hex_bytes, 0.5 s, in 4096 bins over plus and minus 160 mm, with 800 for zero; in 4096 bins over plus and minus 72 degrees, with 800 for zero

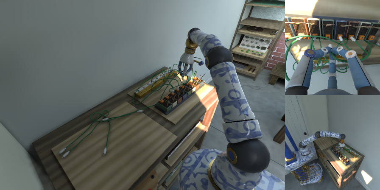R 248 531 863, -13 99 -2, -95 -13 -28, 1, tips 0 -12 146, 6 3 146, -6 3 147. Base. Camera 1537, -2 63 78, 100 3 0

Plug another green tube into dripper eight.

7EC78A9777FA804808FFF800800800800800800800800800800800800
